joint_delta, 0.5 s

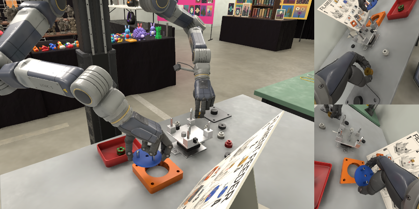R joints 41 56 -80 75 77 -59 -39, 544 -110 93, 0 0 -100, 45 89 0, 68, tips 15 5 124, 24 90 126, 6 88 125, -10 43 55, -22 42 51. L joints 95 62 -126 110 50 -34 -2, 369 237 40, 0 0 -100, -84 54 0, 20, tips 15 -27 124, 24 -62 126, 6 -63 125, -10 -40 60, -21 -40 54. Torso joints 641. Base. Camera 955 -346 472, -75 49 -44, 55 84 0

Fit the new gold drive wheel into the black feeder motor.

R499500500499501500499485t501518499i499491500m500491500r500500500l501500500 L379451697617403238742485t502487497i499508498m500505498r500498496l500499498 B500500500
